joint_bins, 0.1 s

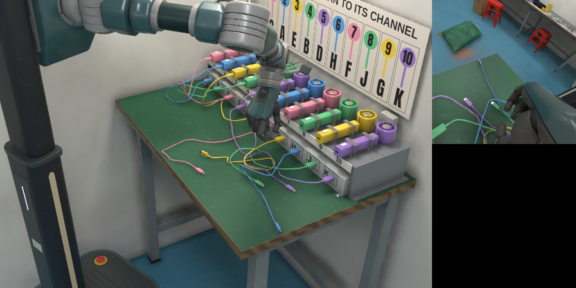R joints 95 73 -127 96 -92 90 23, 356 -463 121, 12 -19 -97, -99 -8 -11, 11, tips 18 28 107, 18 66 108, 6 43 74, -10 40 66, -22 39 59. Torso joints 796. Base. Camera -665 -1125 892, 64 54 -55, 65 -76 0

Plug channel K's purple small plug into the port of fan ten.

121 130 131 118 130 124 126 31 128 128 128 128 128 128 128 128 128 128 128 128 128 128 128 128 128 128 128
